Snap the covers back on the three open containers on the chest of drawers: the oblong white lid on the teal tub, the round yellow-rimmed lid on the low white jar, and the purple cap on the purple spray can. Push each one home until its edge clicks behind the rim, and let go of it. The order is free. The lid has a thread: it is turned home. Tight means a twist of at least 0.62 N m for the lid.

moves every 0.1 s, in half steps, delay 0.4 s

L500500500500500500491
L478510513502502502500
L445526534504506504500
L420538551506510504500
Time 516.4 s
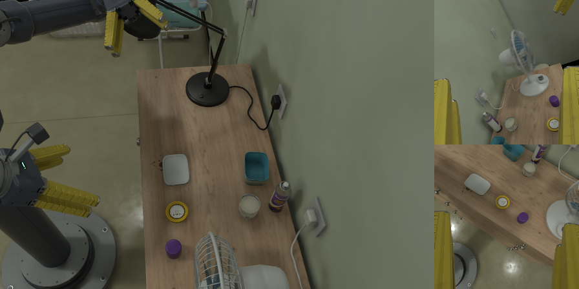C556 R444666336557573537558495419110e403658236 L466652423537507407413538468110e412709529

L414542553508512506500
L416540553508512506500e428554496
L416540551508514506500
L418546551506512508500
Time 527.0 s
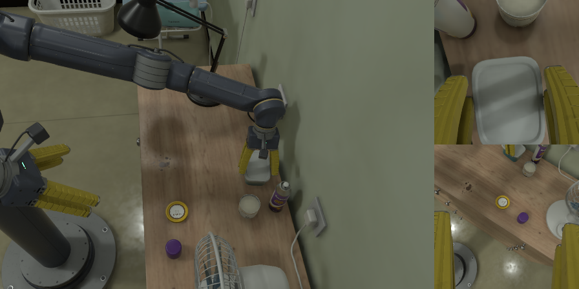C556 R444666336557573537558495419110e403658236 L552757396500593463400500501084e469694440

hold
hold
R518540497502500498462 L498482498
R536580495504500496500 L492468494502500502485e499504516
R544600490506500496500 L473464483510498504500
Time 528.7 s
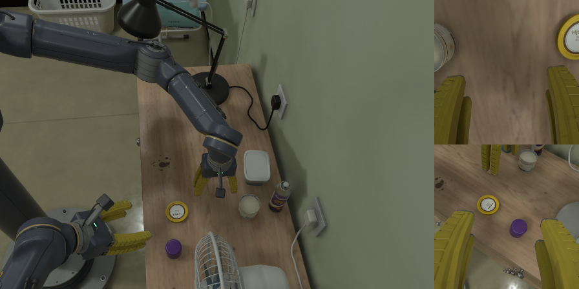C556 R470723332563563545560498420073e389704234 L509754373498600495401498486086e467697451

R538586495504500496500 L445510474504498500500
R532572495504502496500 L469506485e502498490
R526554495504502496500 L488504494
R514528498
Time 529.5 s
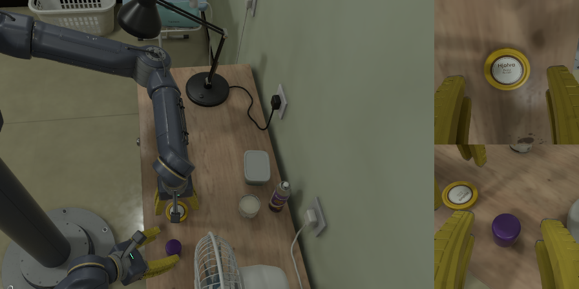C556 R483752330566557549560500420073e382723241 L489758364500600500401500483086e467699447

R510512508e510500506 L500520500
R518524513e517508515 L500538500
R523532517 L498546500
R521534517 L498540500e494514500
R518528513 L498534500e498504500
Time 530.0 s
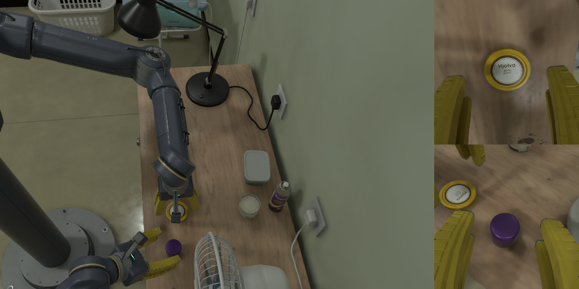C556 R484753330566557549560500420073e383723242 L489759364500600500401500483086e467700447

R516522513 L500524500
R512518510 L500512500
R510514508 L500504500
R506508504
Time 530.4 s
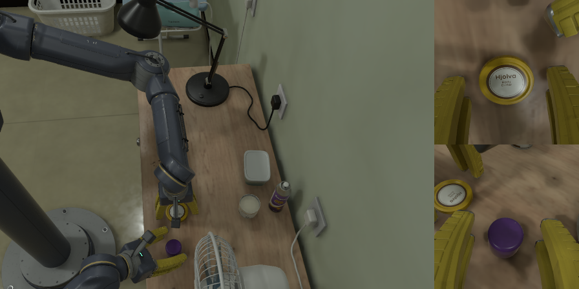C556 R489760334566557549560500420073e386727247 L489768364500600500401500483086e466703447

hold
hold
R500500500500500500460 L500500500500500500461
R500500500500500500460
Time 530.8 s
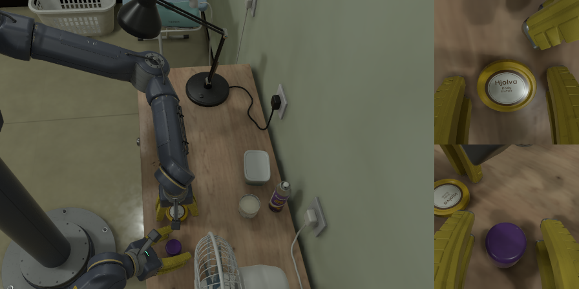C556 R491763336566557549560500420073e388728249 L489769364500600500401500483086e465704447

R500500500500500500460
hold
hold
hold
hold
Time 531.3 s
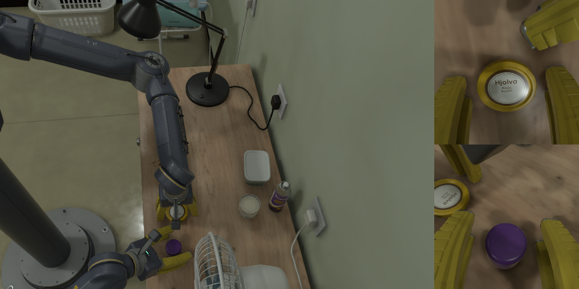C556 R491763335566557549560500420073e388729249 L489769364500600500401500483068e465704447

hold
R500500500500500500462
hold
hold
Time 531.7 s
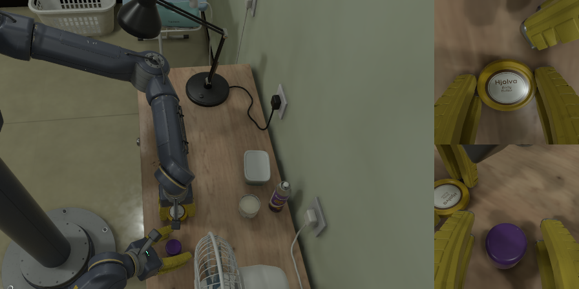C556 R491763336566557549560500420066e388729249 L489769364500600500401500483063e466703447

hold
hold
hold
R500496500 L500486500
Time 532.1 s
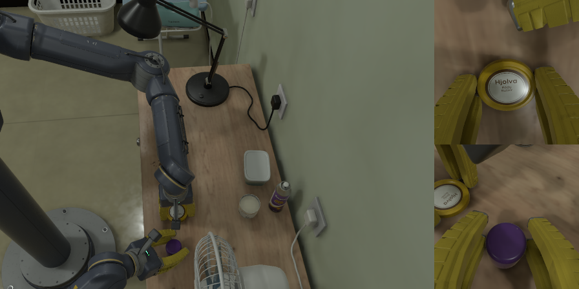C556 R491762336566557549560500420043e388728249 L489769364500600500401500483063e466703447

R500490500 L504466500500496500500
R502480500 L516448501506488500500
R504474502 L528440503510480502500
R506470504 L536440503514474502500
